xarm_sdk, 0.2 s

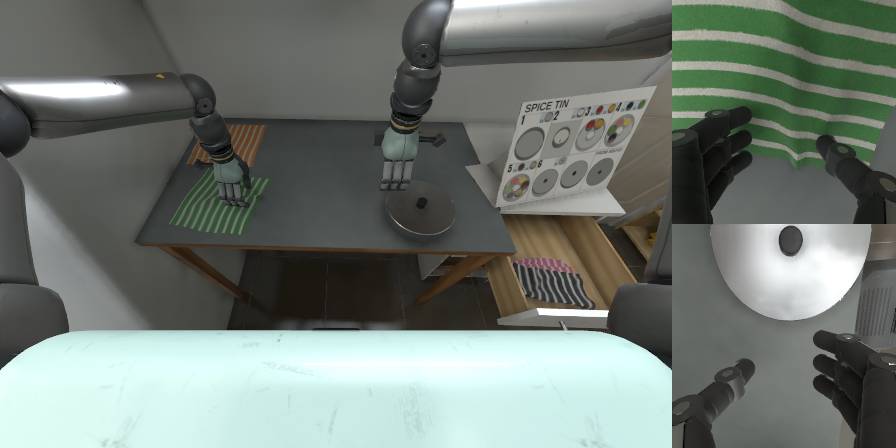R 541 -139 942, 1 -1 -100, -100 0 -1, 52, tips 0 -36 145, 23 34 147, 0 34 146, -23 34 147. L 583 297 815, -4 0 -100, 99 -14 -4, 57, tips 0 38 145, 23 -37 147, 0 -37 147, -23 -37 147. Base. Head 0 58. Camera 125 1 1373, 53 0 -85, 0 -100 0
right.set_servo_cartesian([541.1, -139.4, 941.5, -179.4, -0.3, -90.0])
right.set_gripper_position(351)
right.move_thumb(0.0, -35.7, 144.7)
right.move_index(23.0, 34.3, 146.8)
right.move_middle(0.0, 34.1, 146.5)
right.move_ring(-23.0, 34.0, 146.5)
left.set_servo_cartesian([583.5, 296.6, 815.4, -178.0, 0.4, 82.2])
left.set_gripper_position(387)
left.move_thumb(0.0, 38.3, 145.1)
left.move_index(23.0, -36.6, 146.7)
left.move_middle(0.0, -36.8, 146.7)
left.move_ring(-23.0, -36.6, 146.9)
base.move(0.0, 0.0, 0.0)
head.move(0.0, 58.0)

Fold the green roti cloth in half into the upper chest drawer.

right.set_servo_cartesian([541.1, -139.5, 941.6, -179.4, -0.2, -90.0])
right.set_gripper_position(355)
right.move_thumb(0.0, -36.0, 144.6)
right.move_index(23.0, 34.7, 146.8)
right.move_middle(0.0, 34.4, 146.5)
right.move_ring(-23.0, 34.4, 146.6)
left.set_servo_cartesian([582.4, 297.1, 810.2, -178.0, 0.4, 82.2])
left.set_gripper_position(392)
left.move_thumb(0.0, 38.7, 145.1)
left.move_index(23.0, -37.0, 146.7)
left.move_middle(0.0, -36.7, 146.8)
left.move_ring(-23.0, -37.0, 147.0)
base.move(-0.1, -0.1, 0.0)
head.move(0.1, 58.0)
